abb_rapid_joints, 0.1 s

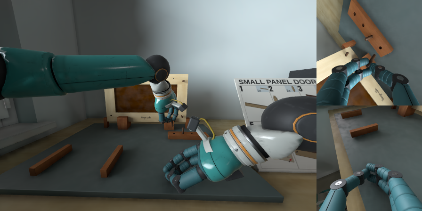R joints 33 37 -33 120 57 -64 79, 416 -15 35, 30 70 -65, 92 -38 2, 0, tips 0 -6 144, 12 2 146, -12 2 143. L joints 80 27 -60 80 44 -68 24, 636 -26 101, 62 -21 -76, -50 63 -59, 0, tips 0 8 144, 12 -9 146, -12 -2 144. Torso joints 483. Base. Head 3 10. Camera 200 4 236, 98 5 -18, 5 -100 0
T_ROB_R: MoveAbsJ [33.3,37.1,-32.7,120.0,57.0,-63.8,79.3], vmax, fine, tool0;
T_ROB_R: g_MoveTo 0.0;
T_ROB_R: Set_thumb [0.0,-6.4,143.6];
T_ROB_R: Set_index [11.5,1.7,146.1];
T_ROB_R: Set_middle [-11.5,1.6,142.6];
T_ROB_L: MoveAbsJ [79.6,27.0,-60.1,79.5,43.7,-68.2,24.1], vmax, fine, tool0;
T_ROB_L: g_MoveTo 0.0;
T_ROB_L: Set_thumb [0.0,7.7,144.1];
T_ROB_L: Set_index [11.5,-8.6,146.5];
T_ROB_L: Set_middle [-11.5,-1.8,143.7];
Set_torso [483.1];
Set_base [0.0,0.0,0.0];
Set_head [2.8,10.3];

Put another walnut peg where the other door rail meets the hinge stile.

T_ROB_R: MoveAbsJ [32.8,36.8,-33.5,119.1,56.5,-64.0,79.0], vmax, fine, tool0;
T_ROB_R: Set_thumb [0.0,-6.1,143.2];
T_ROB_R: Set_index [11.5,2.1,145.9];
T_ROB_R: Set_middle [-11.5,3.8,146.3];
T_ROB_L: MoveAbsJ [76.2,29.9,-57.3,84.6,39.4,-68.6,33.4], vmax, fine, tool0;
T_ROB_L: Set_thumb [0.0,-0.8,140.3];
T_ROB_L: Set_index [11.5,2.2,141.7];
T_ROB_L: Set_middle [-11.5,0.9,142.5];
Set_torso [482.0];
Set_base [0.1,0.1,0.0];
Set_head [2.7,10.3];
